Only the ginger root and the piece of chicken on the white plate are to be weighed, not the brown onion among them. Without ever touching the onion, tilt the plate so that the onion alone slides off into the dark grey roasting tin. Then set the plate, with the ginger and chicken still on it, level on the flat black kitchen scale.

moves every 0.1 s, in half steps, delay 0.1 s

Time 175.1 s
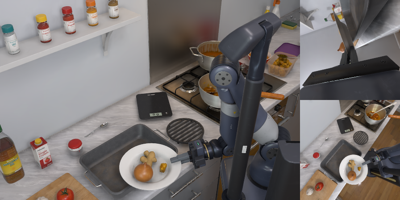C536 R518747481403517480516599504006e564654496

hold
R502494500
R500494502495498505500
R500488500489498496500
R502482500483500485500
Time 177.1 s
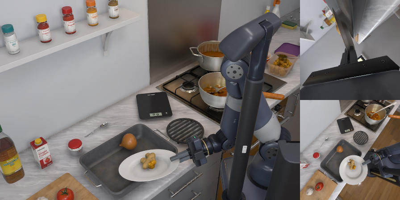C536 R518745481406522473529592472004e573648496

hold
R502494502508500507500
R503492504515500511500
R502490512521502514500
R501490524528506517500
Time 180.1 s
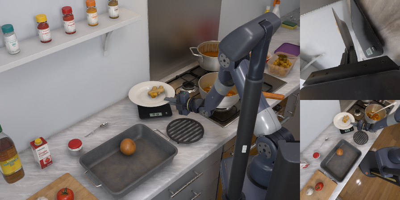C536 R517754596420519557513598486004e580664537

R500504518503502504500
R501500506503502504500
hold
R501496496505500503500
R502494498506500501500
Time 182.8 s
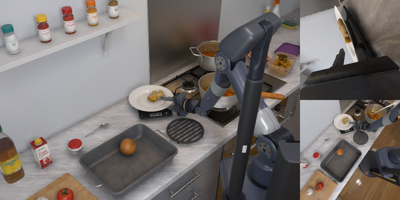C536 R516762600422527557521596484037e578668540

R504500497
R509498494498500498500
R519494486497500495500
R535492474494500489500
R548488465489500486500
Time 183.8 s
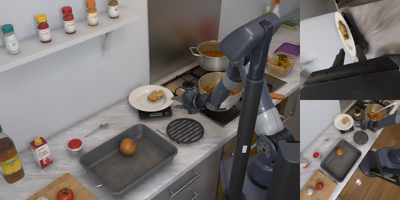C536 R528755591426541554533591476037e589654529

hold
hold
hold
R505484495500500502540
R511470492500500502540
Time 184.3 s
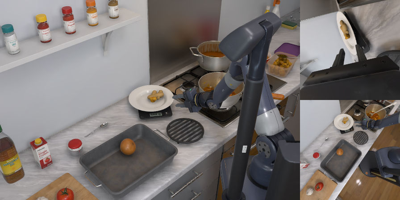C536 R529753590426541554533591476037e590652527

R518452488500500500540
R520440488500500500540
R521434485500500500540
R521438485500500500540
R516452488500500500533
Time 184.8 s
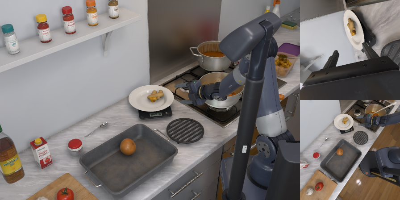C536 R534737586426541554533591476086e599643513

R511466494
R507484496
hold
hold
hold
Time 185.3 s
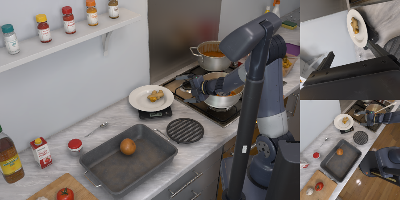C536 R536733585426541554533591476110e602641509

hold
hold
hold
hold
hold
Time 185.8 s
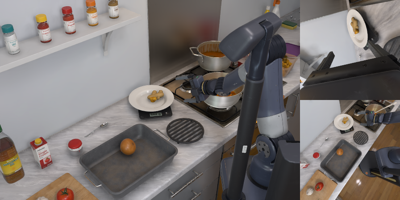C536 R536733585426541554533591476110e602641509

hold
hold
hold
hold
hold
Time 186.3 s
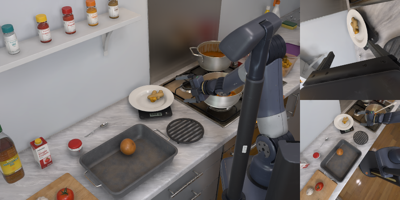C536 R536733585426541554533591476110e602641509

done
